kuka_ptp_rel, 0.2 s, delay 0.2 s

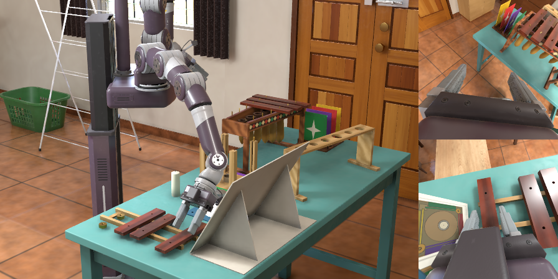R joints 65 88 5 52 107 -42 -55, 174 -759 50, -45 -52 -72, -77 64 2, 48. L joints 74 -8 59 134 104 50 -4, 266 295 260, 75 -9 -65, -9 -99 3, 94. Torso joints 786. Base. Camera 181 -2515 926, 4 95 -32, 100 -4 0

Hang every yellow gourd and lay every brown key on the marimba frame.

R: PTP_REL {A1 0.31, A2 2.25, A3 -0.99, A4 -2.14, A5 0.78, A6 -0.08, A7 -1.37}
L: PTP_REL {A1 -0.02, A2 -0.06, A3 0.03, A4 0.05, A5 0.04, A6 0.01, A7 -0.04}
